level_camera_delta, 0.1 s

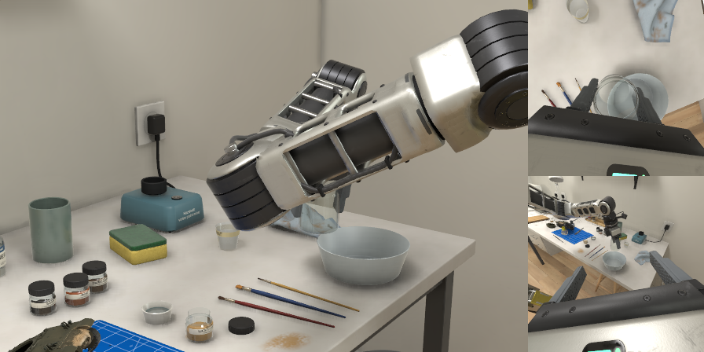R 474 204 1142, -97 23 7, -1 -32 95, 110. L 84 389 1181, -11 95 30, 94 1 33, 60. Camera 496, 0 28 96, 100 0 0

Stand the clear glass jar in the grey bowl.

R500500500 L548505499500511499490
